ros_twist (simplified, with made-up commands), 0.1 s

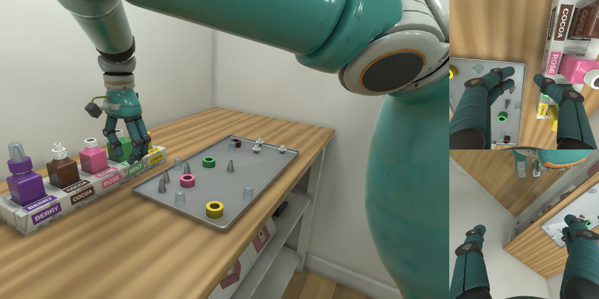R 293 -84 1162, 0 0 -100, 0 100 0, 126, tips 0 -75 146, 12 74 147, -12 74 147. L 371 551 908, 0 1 -100, 74 67 0, 31, tips 0 25 145, 12 -23 147, -12 -24 147. Base. Camera -246 528 1170, 87 -30 -39, -31 -95 3

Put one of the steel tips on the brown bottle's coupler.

right_twist: {linear: {x: 0.000, y: 0.000, z: 0.000}, angular: {x: 0.00, y: 0.00, z: 0.00}}
right_gripper: {position: 0.126}
right_thumb: {thumb_x: 0.000, thumb_y: 0.000, thumb_z: 0.000}
right_index: {index_x: 0.000, index_y: 0.000, index_z: 0.000}
right_middle: {middle_x: 0.000, middle_y: 0.000, middle_z: 0.000}
left_twist: {linear: {x: -0.018, y: -0.155, z: -0.104}, angular: {x: 0.00, y: 0.00, z: 0.00}}
left_gripper: {position: 0.031}
left_thumb: {thumb_x: 0.000, thumb_y: 0.000, thumb_z: 0.000}
left_index: {index_x: 0.000, index_y: 0.000, index_z: 0.000}
left_middle: {middle_x: 0.000, middle_y: 0.000, middle_z: 0.000}
cmd_vel: {linear: {x: 0.000, y: 0.000}, angular: {z: 0.00}}
